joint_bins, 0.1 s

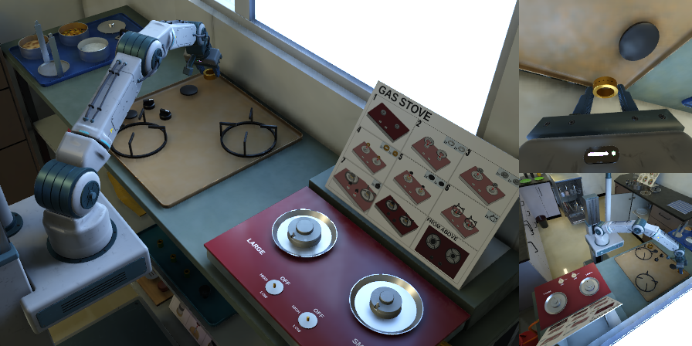R joints -30 61 7 54 -10 37 5, 723 434 65, 40 26 -88, -55 84 0, 44. Torso joints 454. Base. Camera -189 -1022 1114, 46 60 -66, 79 -61 0

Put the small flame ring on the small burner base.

135 117 129 149 129 118 125 80 128 128 128 128
